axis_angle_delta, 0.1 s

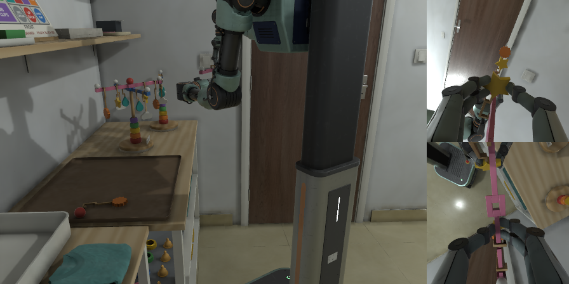R 669 -83 1203, 1 0 -100, 87 50 1, 2, tips 0 -10 145, 12 9 146, -12 9 146. L 597 19 1138, 50 -87 1, 82 47 -31, 24, tips 0 21 145, 12 -20 146, -12 -20 146. Base. Camera -784 830 1390, 81 -48 -33, -51 -86 -2

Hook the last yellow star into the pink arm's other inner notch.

right position: -0.4 -0.1 0.1; rotation: -0.18 0.81 0.55 0.1; gripper: 0.0; thumb: 0.0 2.3 -1.2; index: 0.0 -2.1 -1.1; middle: 0.0 -1.9 -0.9
left position: 0.3 0.2 -0.1; gripper: 1.0; thumb: 0.0 -0.7 -0.2; index: 0.0 0.5 -0.1; middle: 0.0 0.5 -0.1
base: 0.0 0.0 0.0
